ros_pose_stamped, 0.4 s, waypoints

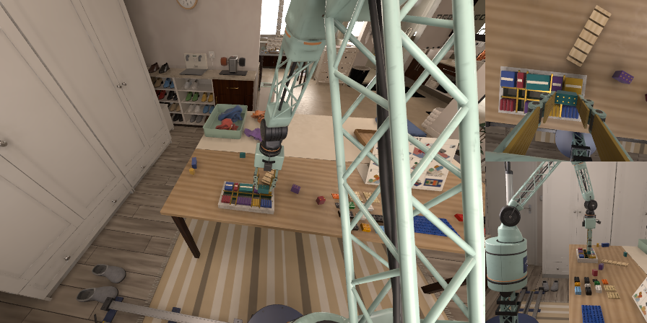R 618 182 118, 2 2 -100, -3 -100 -2, 57. Base. Camera 62 221 783, 73 10 -67, 13 -99 0
pose: {position: {x: 0.6181, y: 0.1823, z: 0.1177}, orientation: {x: -1.000, y: 0.014, z: -0.009, w: 0.008}}
gripper: {position: 0.0566}
base: {forward: 0.0000, left: 0.0000, turn_left: 0.000}

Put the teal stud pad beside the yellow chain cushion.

pose: {position: {x: 0.6026, y: 0.1636, z: 0.1107}, orientation: {x: -1.000, y: 0.001, z: 0.001, w: 0.001}}
gripper: {position: 0.0473}
